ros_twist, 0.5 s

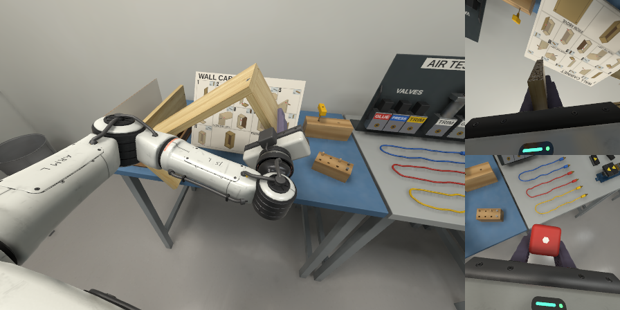R 488 -371 284, 45 -21 -87, -43 -90 0, 42. L 593 57 250, 99 14 0, -12 82 -55, 16. Base. Camera 149 27 502, 70 24 -68, 33 -94 0

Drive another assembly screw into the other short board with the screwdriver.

right_twist: {linear: {x: -0.015, y: -0.090, z: -0.016}, angular: {x: 0.00, y: -0.01, z: -0.15}}
right_gripper: {position: 0.032}
left_twist: {linear: {x: -0.011, y: 0.085, z: 0.221}, angular: {x: -1.03, y: -0.15, z: -0.02}}
left_gripper: {position: 0.000}
cmd_vel: {linear: {x: 0.000, y: 0.000}, angular: {z: 0.000}}
